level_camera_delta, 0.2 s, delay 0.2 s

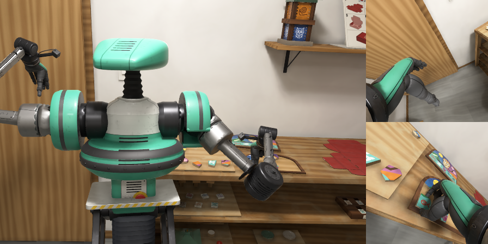R 360 650 1302, 3 100 0, 1 0 100, 23, tips 15 21 124, 15 72 126, 7 45 63, -10 43 56, -22 42 51. L -580 352 1312, 0 100 1, 16 1 -99, 96, tips 15 12 123, 21 -106 124, 4 -106 125, -13 -107 122, -28 -104 102. Base. Camera 681, 2 33 94, 100 -5 0

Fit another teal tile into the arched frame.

R500501500500500500501t500499500i500501500m500499500r500500500l501499500 L500500500 B500500500
